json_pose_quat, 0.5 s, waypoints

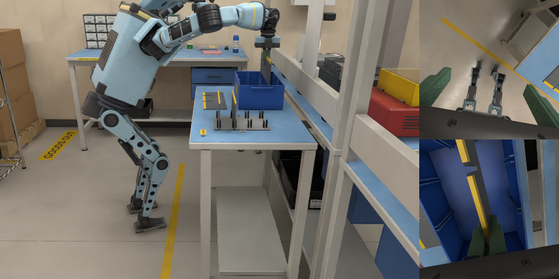R 534 -468 1046, 1 2 -100, 92 -39 0, 3. L 413 68 1178, 1 0 -100, 1 -100 0, 110. Base. Camera -334 -1858 1348, 36 85 -40, 92 -39 1
{"right": {"position": [0.534, -0.468, 1.046], "rotation": [0.005, -0.833, -0.553, -0.010], "gripper": 0.003}, "left": {"position": [0.413, 0.068, 1.178], "rotation": [0.001, -1.000, -0.003, -0.006], "gripper": 0.110}, "base": [0.000, 0.000, 0.000]}

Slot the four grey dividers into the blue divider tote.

{"right": {"position": [0.536, -0.465, 0.992], "rotation": [0.001, -0.832, -0.554, 0.001], "gripper": 0.000}}
